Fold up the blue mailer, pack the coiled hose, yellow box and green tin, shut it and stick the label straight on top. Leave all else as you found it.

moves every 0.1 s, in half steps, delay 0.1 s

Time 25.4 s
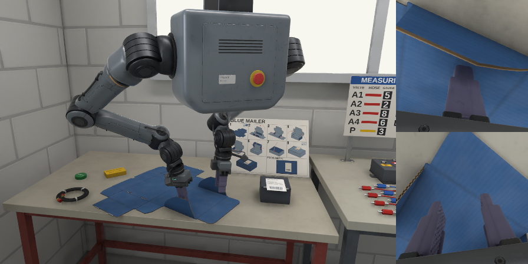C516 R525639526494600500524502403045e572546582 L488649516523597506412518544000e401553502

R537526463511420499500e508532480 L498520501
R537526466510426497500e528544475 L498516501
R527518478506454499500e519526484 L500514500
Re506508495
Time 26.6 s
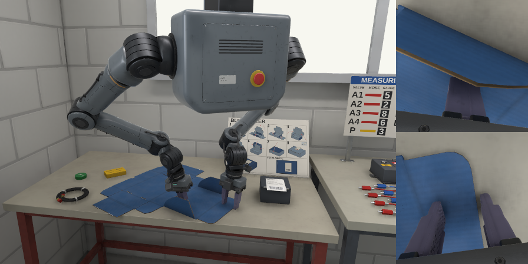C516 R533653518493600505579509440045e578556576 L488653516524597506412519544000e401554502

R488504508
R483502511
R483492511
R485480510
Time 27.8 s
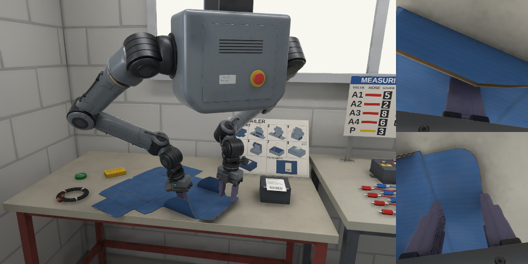C516 R531647520493600505579509440045e577555577 L488653516524597507412518544000e401554501

R498524501
R491500504
R486480507
R484468508
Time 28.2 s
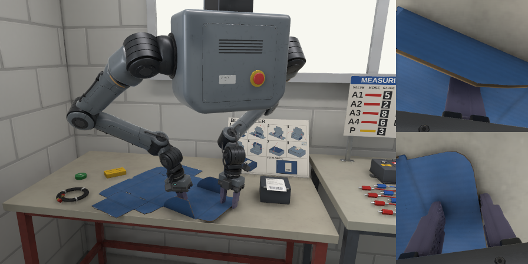C516 R531652519493600505579509440046e577556576 L488653516524597507412518544000e401554501

R477464516
R467466523
R454468532
R440470541502502504506
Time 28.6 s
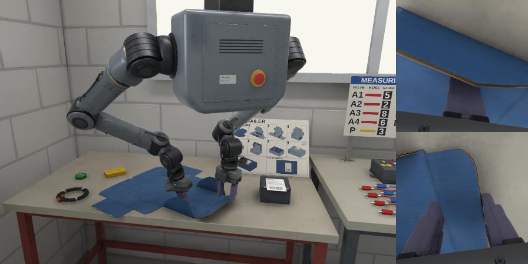C516 R529645521494600504580507440049e575554578 L488653516523597507412518544000e401554501

R430480548
R438494547
R450512539e475488504
R454524534
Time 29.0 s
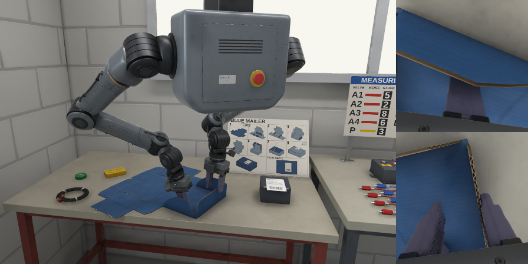C516 R517640530494600504580507440046e569549580 L488653516523597507412518544000e401554501

R471520522503500501510
R489512510
R493514508
R491518509
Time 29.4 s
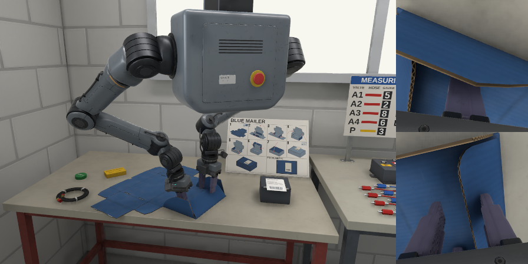C516 R510644535493600504580508440046e566549580 L488653516523597507412518544000e401554501

R495514507
R500508500503500501489
hold
R504502498500500500500
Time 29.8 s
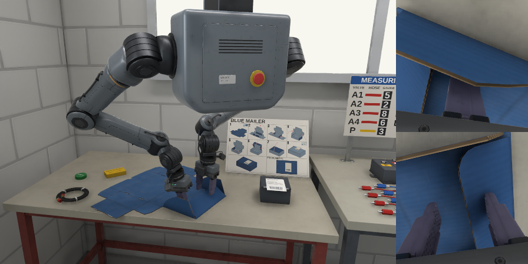C516 R508646537493600505579509440056e565550579 L488653516523597507412518544000e401554501

hold
hold
hold
R500492500
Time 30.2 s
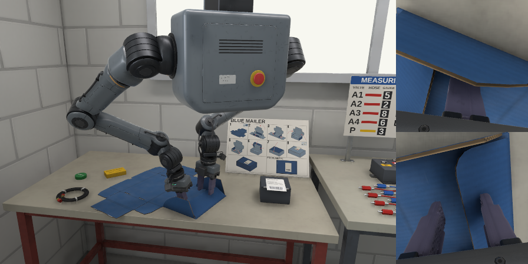C516 R509646536493600505580508440045e566550579 L488653516523597507412518544000e401554501

R501480497
R511456490 L502518490
R521436483e489464519 L501512493
R518438487e473446522 L500504496
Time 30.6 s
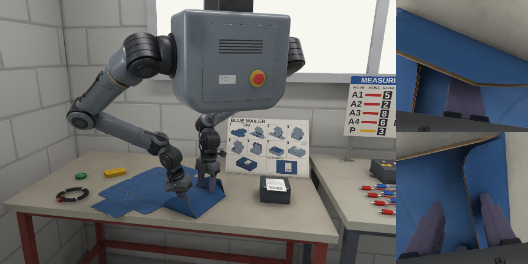C516 R510641536493600505580509440045e566548581 L488653516523597507412518544000e401554502

R508452494e470446520 L502492499
R503474496e480468510 L502470499
L495452507500500500510
L467468537499502503508
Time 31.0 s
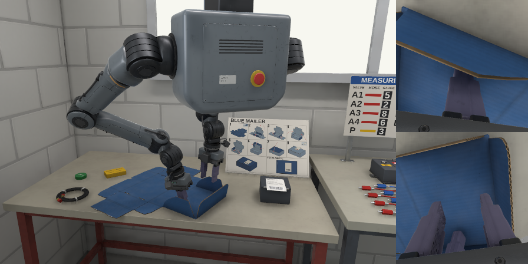C516 R512630534493600505579509440045e561538585 L488649516523597506412518544000e400553502

L440492573497504504511
L429500587496506504500e486460521
L428502588496506506507e492464524
L427502586498506505500e496468522
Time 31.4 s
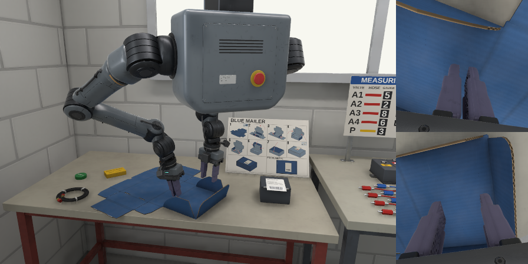C516 R512630534493600505579509440045e561538585 L477645529521598504413517546006e397545505

L427502586498506505510e498472523
L427502586498506505500e505476527
R491502504501500502489 L429502585496506506506
R453514522505498506500 L429502585496504506500
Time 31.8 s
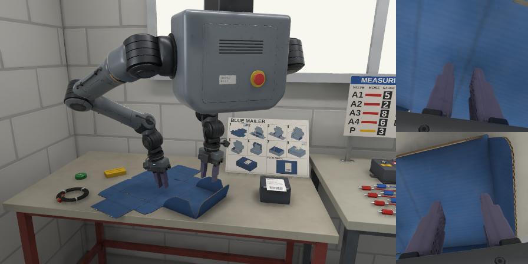C516 R512630534493600505579509440045e561538585 L461645548517598501415514550022e396539510

R412528538509494509478 L429500585498504505505
R392532543511492513500 L426500584499506507500
R391532546509492513477e458504483 L427502586499506507506e532484546
R394532547511492513500e453502483 L429502587496506506500
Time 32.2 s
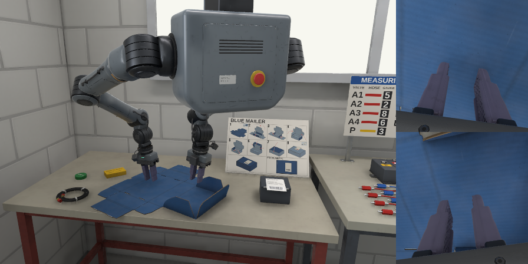C516 R495635541486598510581517444022e554540582 L444646567513599499416512553033e400536518

R394530547512492514489e453506479 L429500585496504506506
R400528541511494513500e457508477 L431502577498504505500
R409526537511494513500e456506475 L438504569498504505500
R433532527507496510500 L455502554
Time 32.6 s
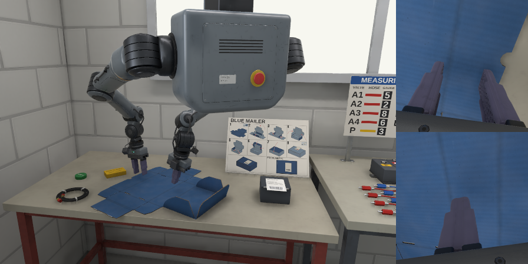C516 R475641550478596516582528449000e544541577 L431646584510599496418510556045e412534529

R471540513503498505500 L479498526501502502500
R496540500
R503532496 L499502498
R502522499
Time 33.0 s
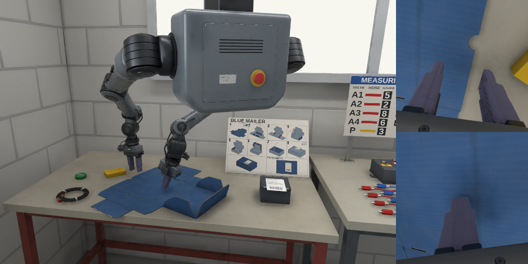C516 R463650554472594520581534453000e539544573 L423646593508600495419509558045e420535535

R501518502
R500514500
R500514500 L499502498
hold
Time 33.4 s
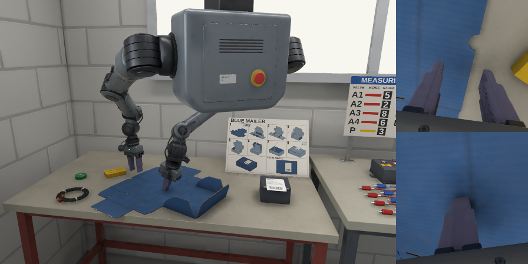C516 R463653554472594520581534453000e539546572 L423646593508600495419509558045e421535535

hold
hold
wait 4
R502514504 L499518494
R503516505 L502536490
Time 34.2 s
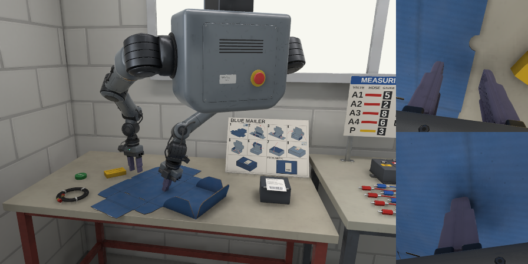C516 R463653554472594520581534453000e539546572 L423646593508600495419509558045e420535535

R505518506 L504538491
R506520508 L505526497
R507522510 L507514496
R508524512 L512506492
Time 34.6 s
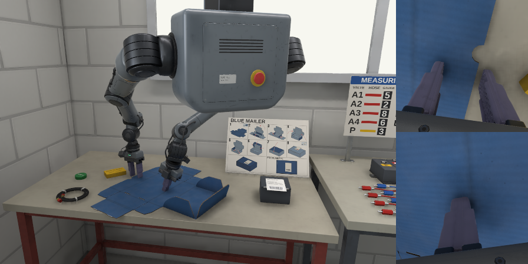C516 R463653554471594519581534453000e540546572 L424653591508600495419509558045e425540535

L521506487
L525502483
L521492485
L518480487e477478498
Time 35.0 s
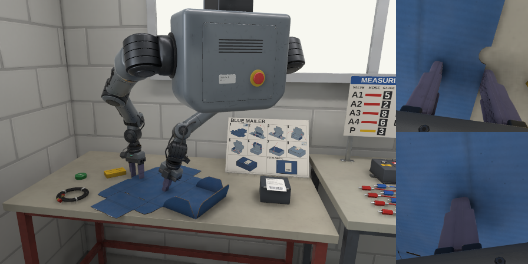C516 R463653554471594518581534453000e540546573 L425653590506600496419507558048e421539533

R508524512 L521470485
L527466482
L533466477496500496506
L533472477
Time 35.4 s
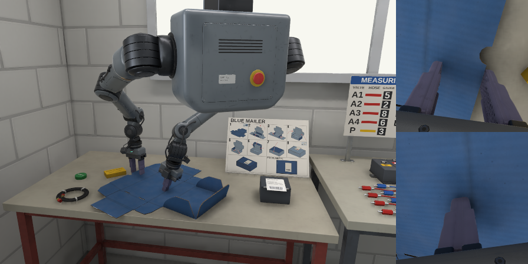C516 R463653554471594518581534453000e540546573 L426646590505600497418506558049e415534532

L508504494
L479538515
L477552516
L487544511
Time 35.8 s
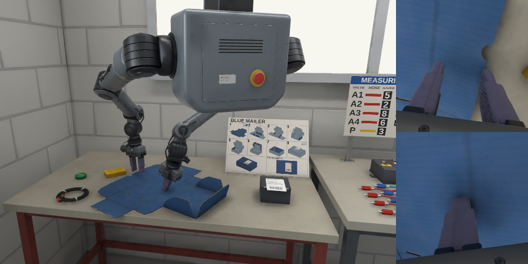C516 R463653554471594518581534453000e540546573 L426647590507600495419509558045e417535533

L504522498
L514496493
L517476489
L521464487
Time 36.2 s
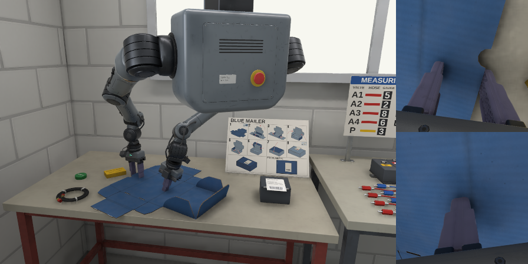C516 R463653554471594518581535453000e540546573 L425652590507600495419509557046e422538534

L530462480
L540466473
L554470464
L566474453
